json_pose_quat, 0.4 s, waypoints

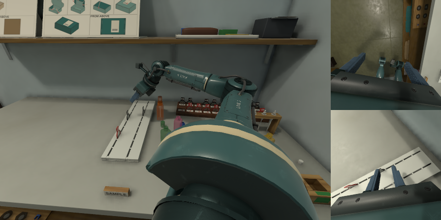R 450 -604 122, 67 2 -74, 4 -100 1, 32. L 520 169 247, 0 0 -100, 0 -100 0, 110. Base. Head -67 29. Camera 65 -83 407, 34 -80 -49, -92 -39 0
{"right": {"position": [0.450, -0.604, 0.122], "rotation": [0.005, -0.932, -0.022, -0.362], "gripper": 0.032}, "left": {"position": [0.520, 0.169, 0.247], "rotation": [0.000, 1.000, 0.001, 0.000], "gripper": 0.110}, "base": [0.000, 0.000, 0.000], "head": [-1.166, 0.509]}

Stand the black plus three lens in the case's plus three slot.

{"right": {"position": [0.479, -0.569, 0.082], "rotation": [0.058, -0.919, -0.157, -0.357]}}
